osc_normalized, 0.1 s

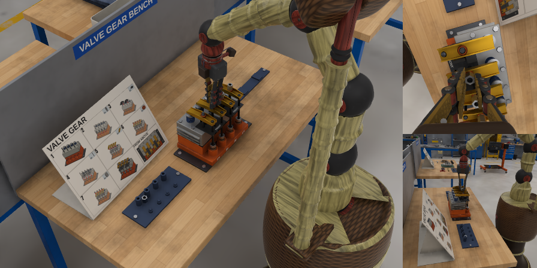R 517 -2 230, 1 0 -100, 100 -6 1, 16. Base. Camera -424 941 1451, 50 -47 -72, -70 -71 -2

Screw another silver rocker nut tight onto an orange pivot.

[-0.003, 0.000, -0.001, 0.002, 0.000, -0.346, 0.87, 0.000, 0.000, 0.000]
